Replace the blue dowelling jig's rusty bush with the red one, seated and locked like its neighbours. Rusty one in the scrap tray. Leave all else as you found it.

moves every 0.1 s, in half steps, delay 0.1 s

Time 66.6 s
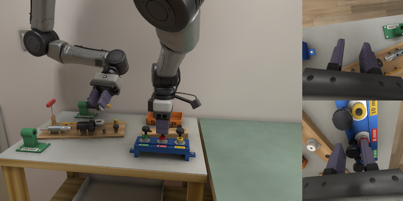C518 R512577409500600500489500401032e511483342 L456559419467567433410500544031e394510471

R500500500500486500500
hold
R500500500500500500485
hold
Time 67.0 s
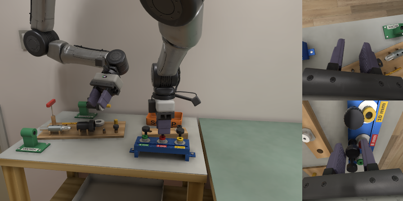C518 R512577408500600500509500400032e512481343 L456559419467567433410500544031e394510471

hold
hold
hold
hold
hold
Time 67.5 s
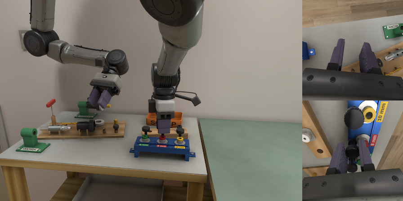C518 R512577408500600500508500400024e512481343 L456559419467567433410500544031e394510471

hold
R500500500500536500500
R500500500500572500490
R500500500500596500500
R499500502502608501500e480526484
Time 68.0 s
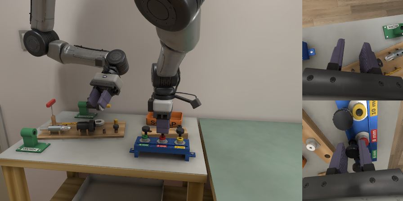C518 R512577408500600500475500403024e510484342 L456559419467567433410500544031e394510471

R499500502502614501500
R499500502500614500500
R499500502500616500500
R501500503502616501500
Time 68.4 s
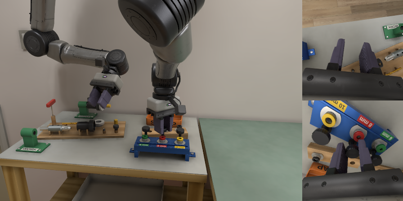C518 R512577408500600499412500453024e505489338 L456559419467567433410500544031e394510471

R501500503500614500500e471528490
R501500503500614500500
R501500503501616498500
R501500503501616498500
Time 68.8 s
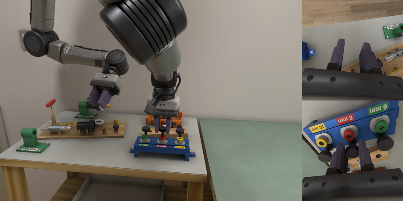C518 R511577408500600499410500544024e497498335 L456559419467567433410500544031e394511471

R502500501501614498500e462526498
R503500502501614498500
R503500502500614500500
R503500502500616500500e459526506
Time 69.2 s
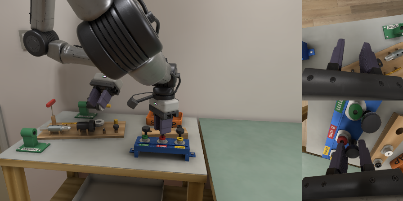C518 R511577408500600500462500592024e490502335 L456559419467567433410500544031e394510471

R503500502500616500500
R502500501500616500500
R503500499498614499500
R503500499498614499500e457520516
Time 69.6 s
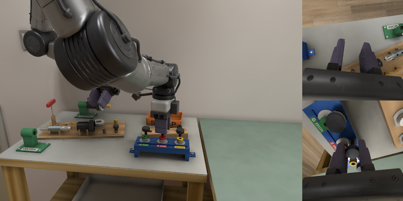C518 R511577409500600500544500590024e481508337 L456559419467567433410500544031e394510471

R503500499500614500500
R503500499500614500500
R503500499500614500500e452514527
R503500499500614500500
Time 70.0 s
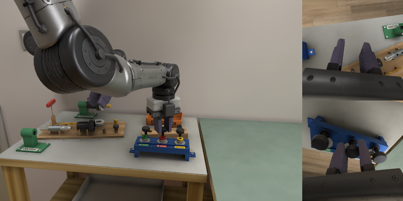C518 R511577409500600500596500528024e470512341 L456559419467567433410500544031e394510471

R503500499500604500500
R501500498500588500510e441510547
R501500498500552500508
R501502498500520500500
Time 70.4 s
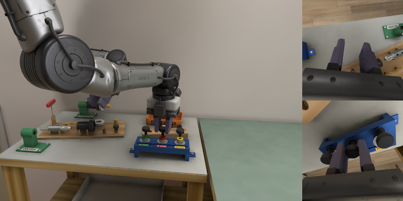C518 R512577409500600500592500460024e459514348 L456559419467567433410500544031e394510471

hold
R498500503500494500500
R498498503500474500500
R500498500500448500500
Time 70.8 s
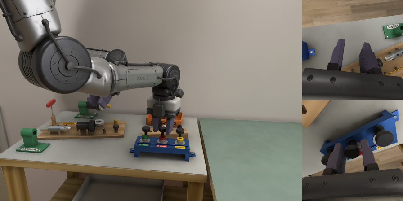C518 R512577409500600500591500460032e457514350 L456559419467567433410500544031e394510471

R501500498500420500500
R500500500500398500500
R500500500500388500500
R500500500500386500500e554486467
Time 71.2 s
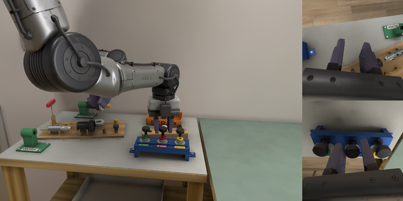C518 R512577409501600500595499530032e465513344 L456559419467567433410500544031e394510471

R500500500499384502500
R501500498499386502500
R500500500502386501500
R500500500502386501500
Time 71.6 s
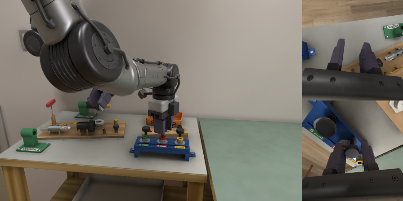C518 R512577408500600500541500591032e476510338 L456559419467567433410500544031e394510471

R500500500500384500500e552476485
R502500501500386500500
R502500501500386500500
R500500500499386502500
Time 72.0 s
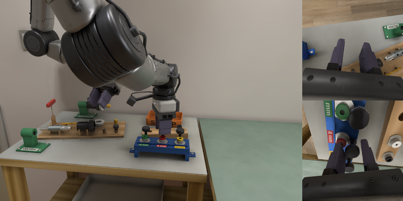C518 R512577409500600500470500595032e484506336 L456559419467567433410500544031e394510471

R500498500499386502500e547472496
R500498500500386500500
R500500500500384500500
R500500500500384500500
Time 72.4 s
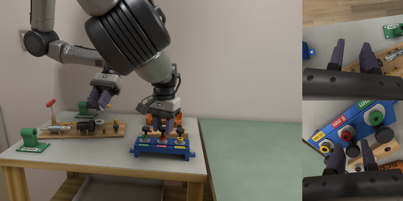C518 R512577408500600500405500531032e495499335 L456559419467567433410500544031e394510471

R500500500500386500500e539468507
R500500500500386500500
R500500500499384502500
R500500500499386502500
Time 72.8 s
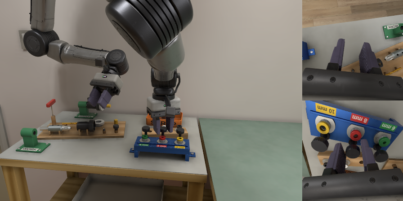C518 R512577408500600500408500460032e501494336 L456559419467567433410500544031e394510471

R502498501500386500500
R500498500500390500500
R500500500500406500500e526472515
R500500500500430500500
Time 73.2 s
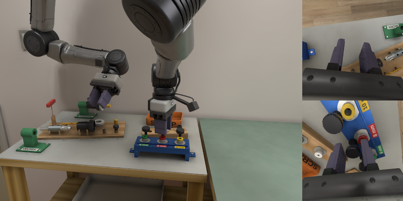C518 R512577408500600500473500404032e508487340 L456559419467567433410500544031e394510471

R500500500500462500500
hold
hold
R500500500500500500484
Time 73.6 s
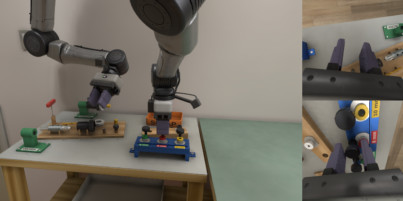C518 R512577408500600500490500401032e509485341 L456559419467567433410500544031e394510471

hold
hold
hold
hold
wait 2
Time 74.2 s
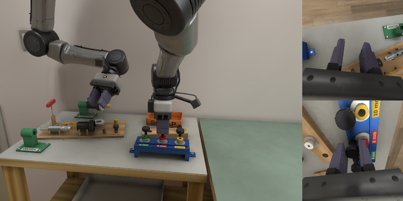C518 R512577408500600500489500401024e509485341 L456559419467567433410500544031e394510471

hold
R500500500500530500500
R500500500500562500500
R500500500502590501500
R500500500502604501500
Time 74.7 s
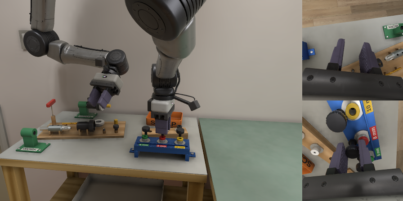C518 R512577408500600500452500412024e506489339 L456559419467567433410500544031e394510471

R500500500500612500500e474526489
R502500501500614500500
R502500501500616500500
R502500501500616500500
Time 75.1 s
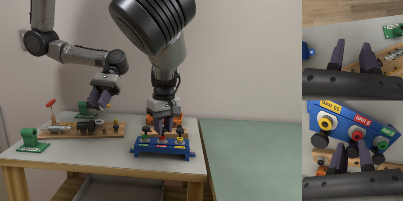C518 R512577408500600499403500476024e500495337 L456559419467567433410500544031e394510471

R502500501500614500500
R502500501500614500500e467526494
R502500501501614498500
R502500501501614498500
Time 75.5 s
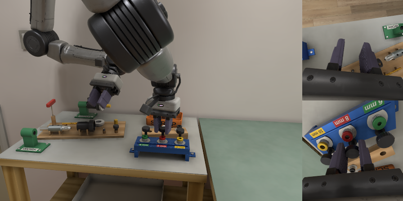C518 R511578408500600499412500547024e494499335 L456559419467567433410500544031e394510471

R502500501500616500500
R502500501500614500500e458524505
R502500501501614498500
R502500501500614500500
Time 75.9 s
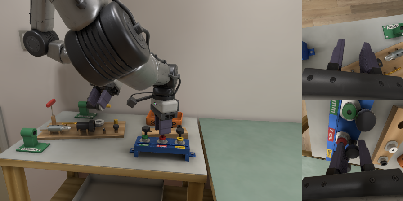C518 R511578408500600500475500597024e485505336 L456558419467567433410500544031e394510471

R502500501500616500500e455522513
R502500501500616500500
R502500501500614500500
R502500501500614500500
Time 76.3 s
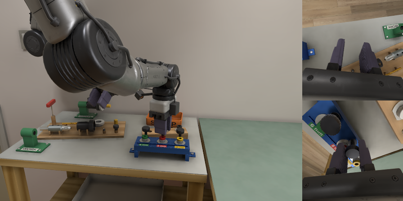C518 R511578409500600500564500577024e473511340 L456559419467567433410500544031e394510471

R503500499500616500500e454514524
R503500499500614500500
R503500499500614500500
R502500501500612500500e456508535
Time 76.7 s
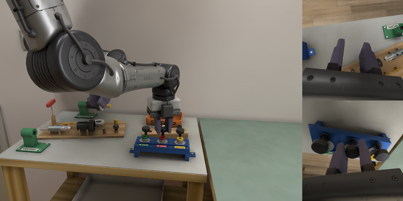C518 R511578409500600500600500504024e462514346 L456559419467567433410500544031e394510471

R502500501500598500500e454504541
R500500500500576500510e455502544
R500500500500544500508
R500500500500516500500
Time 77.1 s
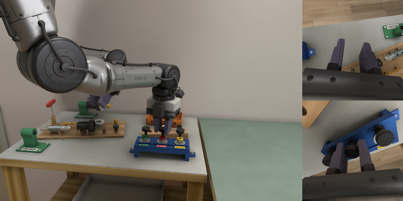C518 R512578409500600500587500450024e454514353 L456559419467567433410500544031e394510471

hold
hold
R500500500
R500500500500492500500
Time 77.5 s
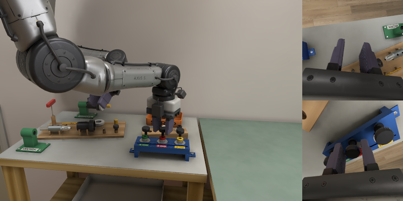C518 R512578409500600500586500449032e454514353 L456559419467567433410500544031e394510471

R500500500500454500500
R500500500500414500500
R501500498500392500500
R502500501500386500500e552494460
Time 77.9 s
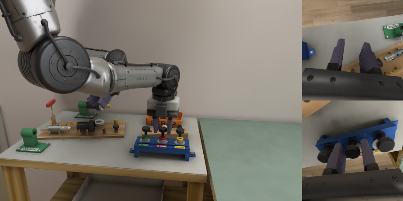C518 R512578408500600500599500488032e457514350 L456559419467567433410500544031e394510471

R500500500500386500500
R501500498500386500500
R500500500499384502500
R499500502499384502500e554482474
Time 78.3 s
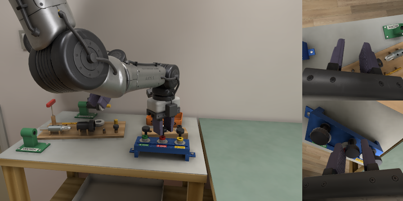C518 R512578408500600500568500574032e469512341 L456559419467567433410500544031e394510471

R500498500502386501500
R501498498502388501500
R500500500500386500500
R499500502500384500500e550476488
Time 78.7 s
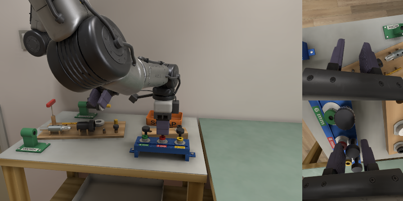C518 R512578408500600500502500600032e477509338 L456559419467567433410500544031e394510471

R500500500499386502500
R501500498500386500500
R500500500500386500500
R499500502500386500500e544470499
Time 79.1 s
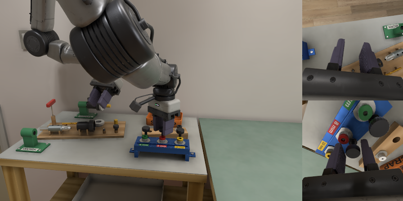C518 R511578408500600500420500560032e489503335 L456559419467567433410500544031e394510471

R502500501500384500500
R503498499499384502500
R500500500499386502500
R499500502500386500500
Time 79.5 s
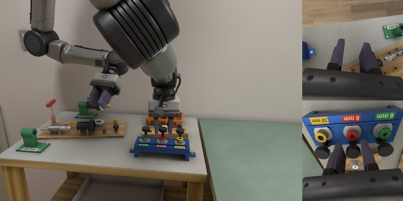C518 R512578408500600500402500481032e498496336 L456559419467567433410500544031e394510471

R500500500500386500500
R500498500500386500500e536468511
R500498500500386500500
R499498502499396502500
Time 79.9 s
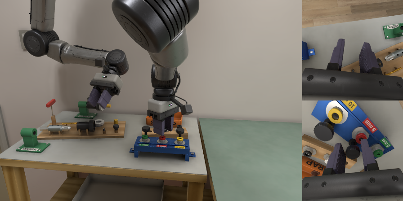C518 R512578408501600500448500414032e505490338 L456559419467567433410500544031e394510471

R499500502499434502500
hold
R501500498
R501500498500500500484
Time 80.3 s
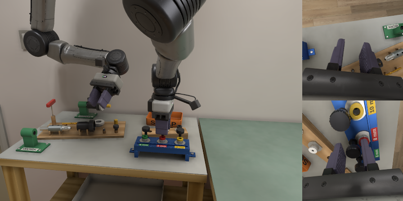C518 R512578409500600500475500403032e507488340 L456559419467567433410500544031e394510471

R500500500
hold
hold
hold
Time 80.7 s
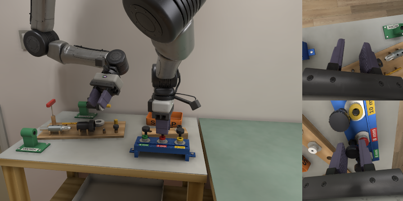C518 R512578408500600499476499403024e507488340 L456559419467567433410500544031e394510471

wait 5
R499500502
hold
hold
R499500502502532501500
R499500502502568501500
R499500502500594500500
R499500502500606500500e474524489
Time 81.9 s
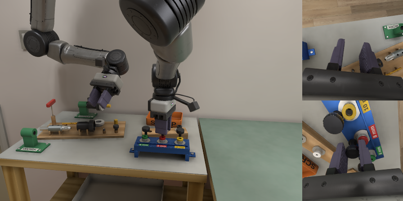C518 R512578408500600499454499411024e505490339 L456559419467567433410500544031e394510471

R498500503501614498500
R498500503501616498500
R498500503501616498500
R501500503501616498500e465528495
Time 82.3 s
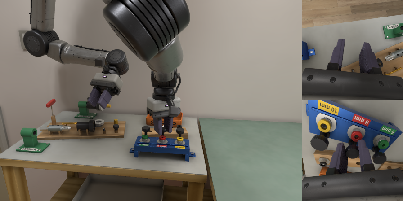C518 R512578408500600499402500481024e497497336 L456559419467567433410500544031e394510471

R501500503501616498500
R501500503501616498500
R501500503501616498500
R501500503501616498500e459526503
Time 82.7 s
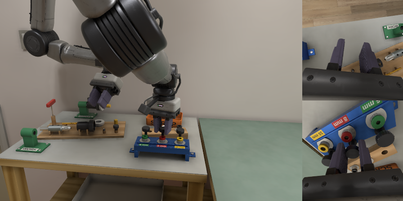C518 R511578408499600500420500560024e488503335 L456559419467567433410500544031e394510471

R501500503499616497500
R501500503498616499500
R501500503500616500500
R502500501500616500500e454520517
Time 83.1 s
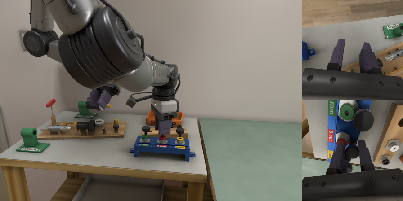C518 R511578408500600500481500598024e481507337 L456559419467567433410500544031e394510471

R502500501500614500500
R502500501500614500500
R502500501500614500500e453516526
R502500501500616500500
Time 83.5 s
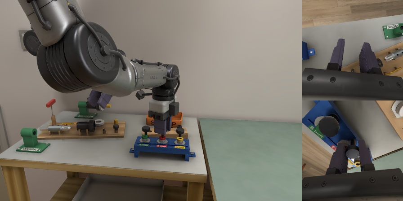C518 R511578409500600500560500580024e471511340 L456559419467567433410500544031e394510471

R502500501500616500500
R500500500500612500500e454508534
R500500500500600500500
R500500500500582500510
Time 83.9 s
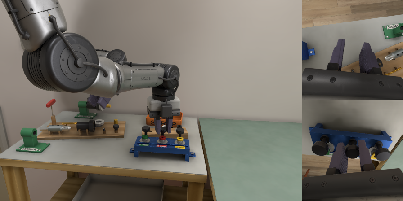C518 R511578409500600500600500499024e459514349 L456558419467567433410500544031e394510471

R500500500500548500508
R500500500500518500500
hold
hold
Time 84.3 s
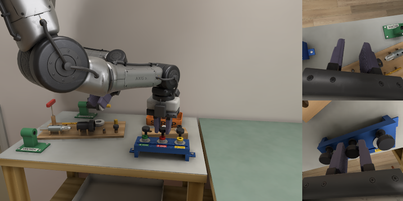C518 R512578409500600500595500470024e456514351 L456559419467567433410500544031e394510471

hold
R500500500500496500500
R500500500500476500500
R500500500500450500500e525500478
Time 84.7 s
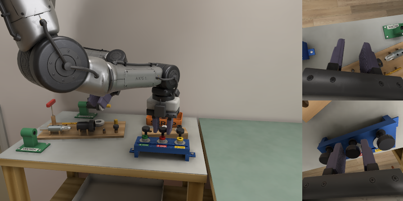C518 R511578409500600500596500471032e456514351 L456559419467567433410500544031e394510471

R501500498500420500500
R500500500500398500500
R500500500500388500500e550492466
R500500500499386502500
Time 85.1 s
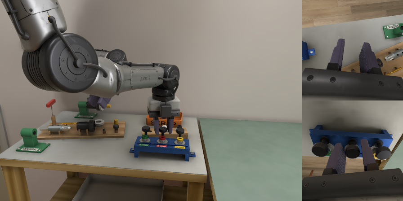C518 R511578409501600500594499533032e465513344 L456559419467567433410500544031e394510471

R501500498499384502500
R500500500502386501500
R500500500502386501500e553480476
R500500500500386500500
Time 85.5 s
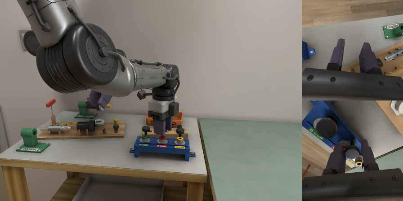C518 R511578409500600500538500592032e476510338 L456559419467567433410500544031e394510471

R502498501500386500500
R500500500499386502500
R500500500500386500500
R500500500500386500500e549472492
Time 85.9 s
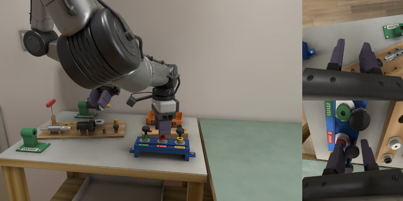C518 R511578409500600500457500590032e485505336 L456559419467567433410500544031e394510471

R500500500500386500500
R502498501500384500500
R500500500499386502500
R500500500499386502500
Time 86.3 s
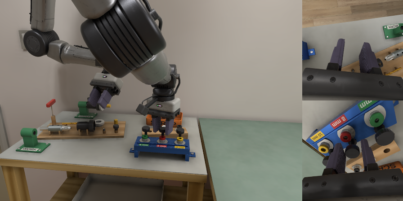C518 R511578409501600500404500528032e494499336 L456559419467567433410500544031e394510471

R500500500500386500500
R500498500500384500500e539468507
R500498500500384500500
R502498501500386500500
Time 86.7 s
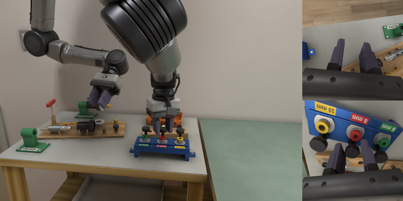C518 R511578408501600500415500448032e502493337 L456559419467567433410500544031e394510471

R499500502499386502500
R500500500499386502500
R502500501500384500500e529466518
R501500498500388500500
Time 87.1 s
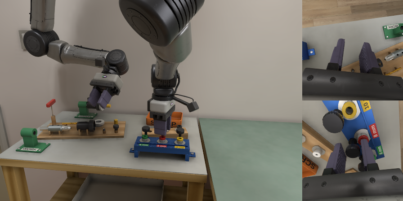C518 R511578409500600500471500404032e506489340 L456559419467567433410500544031e394510471

R500500500500408500500
R497500501499432502500
R500500500500462500500
R500500500
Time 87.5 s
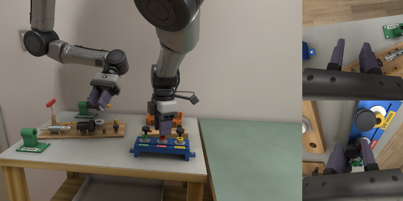C518 R511578409500600500537500407032e510483343 L456559419467567433410500544031e394510471

hold
R500500500500502500484
hold
hold
